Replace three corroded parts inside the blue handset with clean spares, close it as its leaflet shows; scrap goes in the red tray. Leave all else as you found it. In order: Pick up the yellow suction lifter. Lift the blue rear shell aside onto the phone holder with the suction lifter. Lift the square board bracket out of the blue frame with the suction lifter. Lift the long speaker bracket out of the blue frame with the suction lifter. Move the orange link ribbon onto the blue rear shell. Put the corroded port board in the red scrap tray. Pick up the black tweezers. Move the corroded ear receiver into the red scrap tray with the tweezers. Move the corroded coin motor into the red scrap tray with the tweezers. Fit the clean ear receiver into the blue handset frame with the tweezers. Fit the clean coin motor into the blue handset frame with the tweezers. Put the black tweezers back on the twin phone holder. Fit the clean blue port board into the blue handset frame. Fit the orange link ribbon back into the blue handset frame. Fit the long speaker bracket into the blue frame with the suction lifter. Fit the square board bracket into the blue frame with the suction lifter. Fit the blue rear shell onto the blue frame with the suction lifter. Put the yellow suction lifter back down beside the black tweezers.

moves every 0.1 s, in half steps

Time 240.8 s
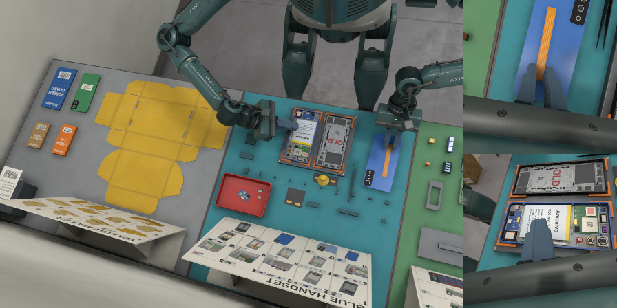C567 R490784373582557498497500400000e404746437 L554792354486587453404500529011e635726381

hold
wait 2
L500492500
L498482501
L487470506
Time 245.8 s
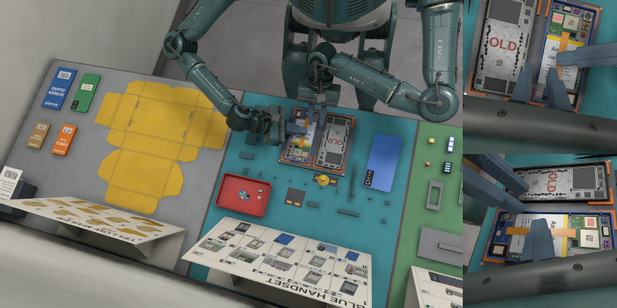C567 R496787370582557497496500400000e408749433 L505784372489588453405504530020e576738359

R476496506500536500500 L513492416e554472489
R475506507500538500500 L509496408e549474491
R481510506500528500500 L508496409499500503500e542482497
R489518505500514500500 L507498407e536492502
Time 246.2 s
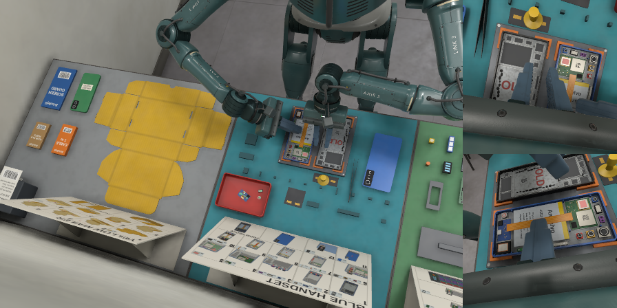C567 R491788371579558478473500404000e403746442 L507782354487587453405502530020e586733357

R495524504 L505500408
R497520503 L497506409
R497520503503500501500 L489512417499500503500
L490510448
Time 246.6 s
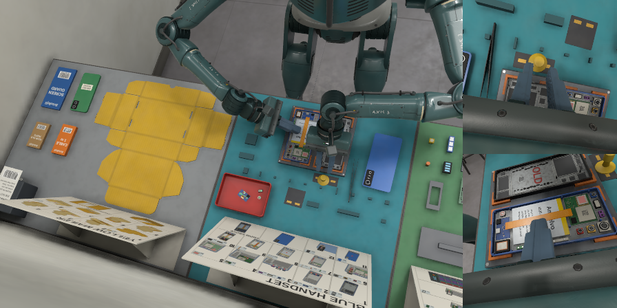C567 R491789371579556475471499404000e402747444 L507783335486587453404501529020e589732358

L496504480
hold
hold
hold
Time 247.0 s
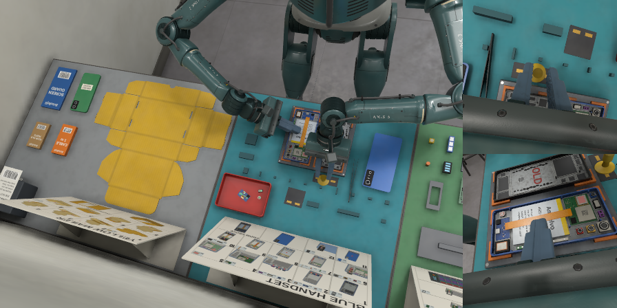C567 R491789371579555475470500404000e402747444 L506784333486587452404500530020e589732358

L499520498502500499510
L499536498
L500540500
L500532500
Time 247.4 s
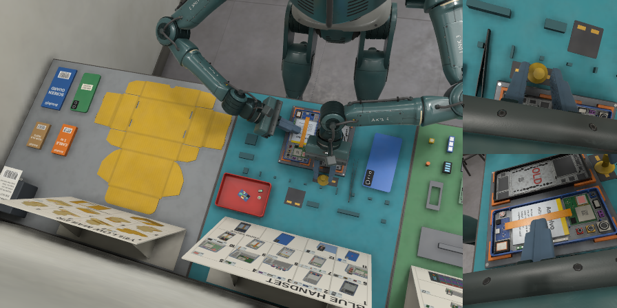C567 R491789371579555475470500404000e402747444 L506789333486587453404501530030e589735358

L499520498
hold
hold
hold
L500500500500500500470
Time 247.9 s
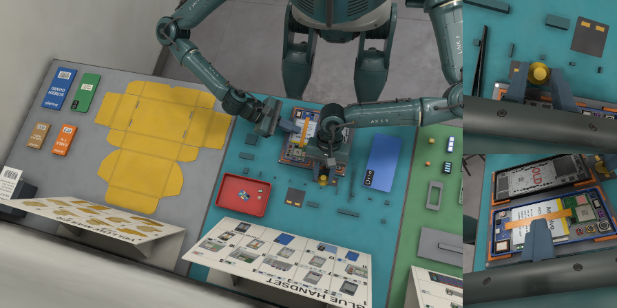C567 R491789371579555475470500404000e402747444 L506792333486587453405501530030e588736359

hold
hold
hold
hold
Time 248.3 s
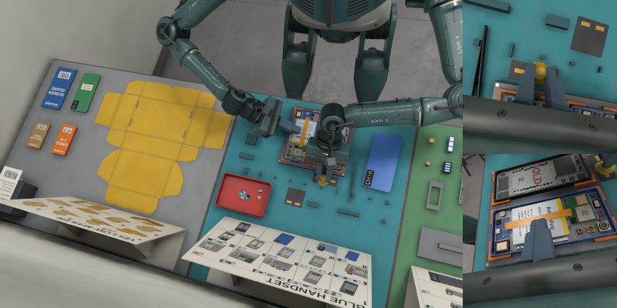C567 R491789371579555475470500404000e402747444 L506792333486587453405501530014e588736359

hold
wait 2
L499492498
L498482501e499486494
L500468509e499480492
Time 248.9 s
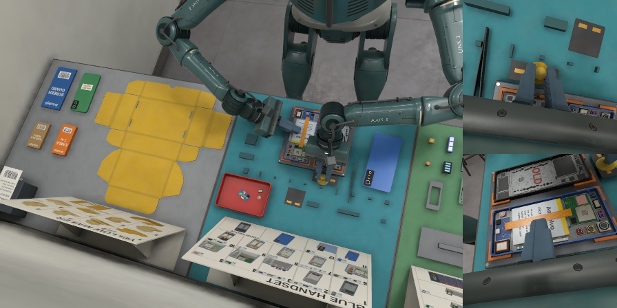C567 R491789371579555475470500404000e402747444 L506789333486587453405501530014e588735358

L499460522
L496464545
L494478570
L495490592
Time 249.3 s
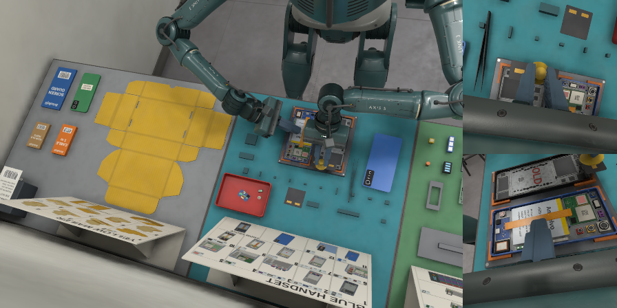C567 R491789371579555475470500404000e402747444 L505782345486587453405501530014e588733358

L495498603e473516503
L495500607e465518505
L494500605e455522507
L492502600e449528509
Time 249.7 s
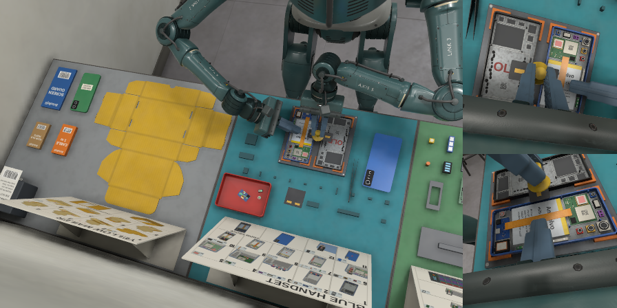C567 R491789371579555475470500404000e402747444 L505782367486587453405501530014e581737359

L487504589e445530514
L480508573e441518511
L474512560e438494504
L468514541e438480499
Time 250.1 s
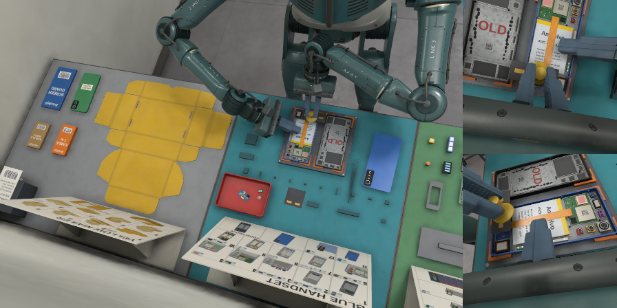C567 R491789371579556475470500404000e402747444 L501784382486587452405501530014e569740361

L465514524e447478499
L474512511e470488500
Le489494500
hold
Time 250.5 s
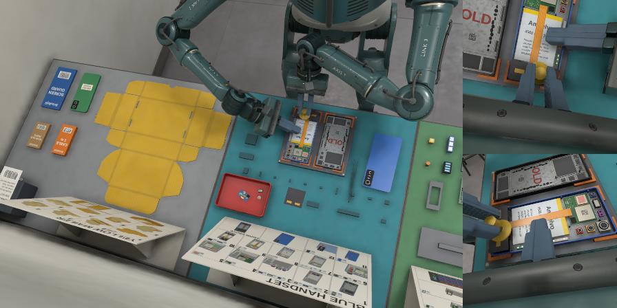C567 R491789371579556475470500404000e402747444 L497785384486587453404501530014e561737361

hold
L500500500
hold
L500504500
L499510498496502502500
L499518498
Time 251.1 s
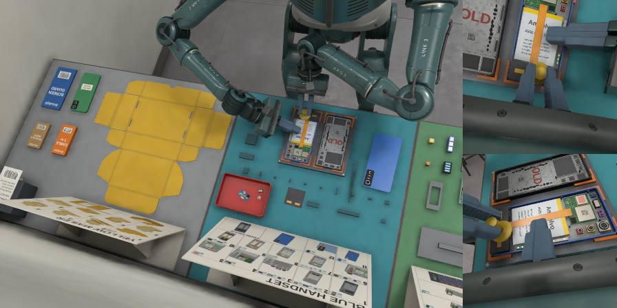C567 R491789371579555475470500404000e402747444 L497787384485586451405501530014e561738361

L500524500498500501500
L503524501
L503524501
L503520501504502505500
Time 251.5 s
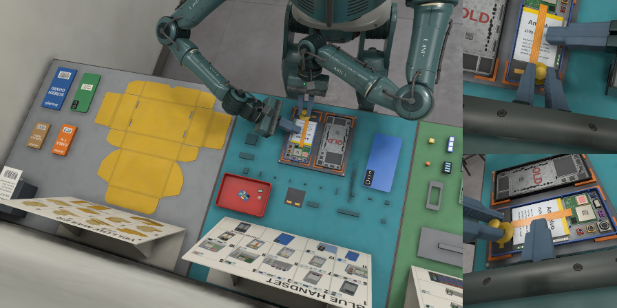C567 R491789371579556475470499404000e403747444 L496787384484585450404500530014e561739362

L504518500509502516500
L506514499514502527500
L508514499516500530500e572508494
L508514499514500531500
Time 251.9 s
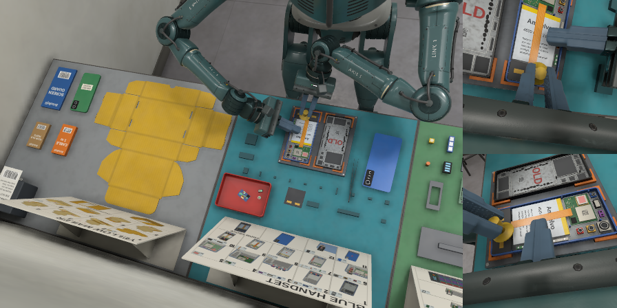C567 R491789371579555475470500404000e402747444 L497787384468583455407480530014e571740360

L508512499514500531500
L508510499513500525500
L506512499
L504512500504500500500
